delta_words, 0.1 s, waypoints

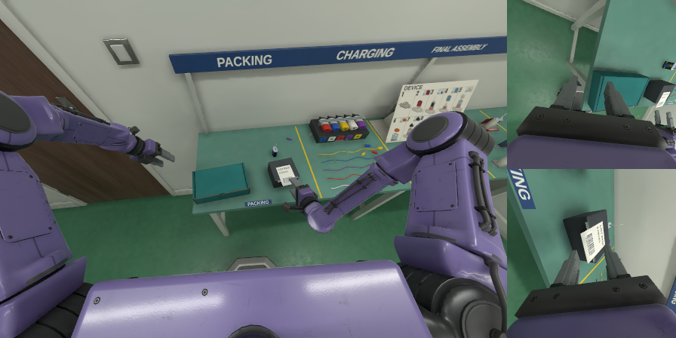R 169 639 331, -22 50 84, -13 -87 48, 46. L -370 581 420, 33 92 21, 91 -37 18, 50. Base. Camera 743, 0 84 55, 100 0 0

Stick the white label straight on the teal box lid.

R right 1 down 2 away 10 tipnear 1 L right 0 tipaway 0 B500500500
